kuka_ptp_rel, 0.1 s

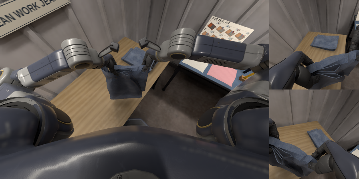R joints 44 92 -84 123 70 -72 86, 401 -51 1275, -16 31 -94, 99 5 -16, 5, tips 18 33 126, 22 53 126, 4 54 127, -13 47 122, -28 49 110. L joints 51 75 -77 130 60 -90 89, 385 97 1266, -11 -34 -93, -98 -15 17, 11, tips 14 -28 124, 21 -55 127, 4 -54 127, -12 -47 121, -28 -88 109. Torso joints 835. Base. Head 0 66. Camera 94 0 1673, 41 0 -91, 0 -100 0

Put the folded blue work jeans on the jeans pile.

R: PTP_REL {A1 1.14, A2 -0.60, A3 0.08, A4 -0.05, A5 0.17, A6 1.05, A7 -2.25}
R: GRIP(0.0)
L: PTP_REL {A1 -0.81, A2 0.16, A3 0.18, A4 0.00, A5 -0.02, A6 -0.80, A7 1.35}
L: GRIP(0.4)
